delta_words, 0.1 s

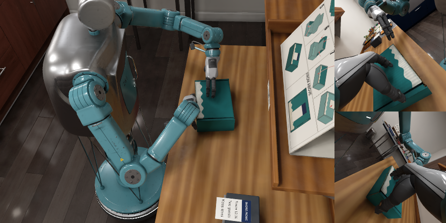R 11 991 827, 21 96 17, -2 -17 99, 96, tips 15 -9 124, 21 103 125, 4 103 125. L 86 1027 1008, -7 100 -5, -4 5 100, 91, tips 15 10 123, 25 -90 128, 5 -103 125. Base. Camera 1977, -7 76 65, 100 10 0

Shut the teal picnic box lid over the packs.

R left 9 up 10 near 26 tipaway 1 cw 6 tipleft 6 close 1t500501500i500499500m500499500 L left 2 down 3 tipaway 3 cw 1 close 1t500499500i500497499m500500500 B500500500
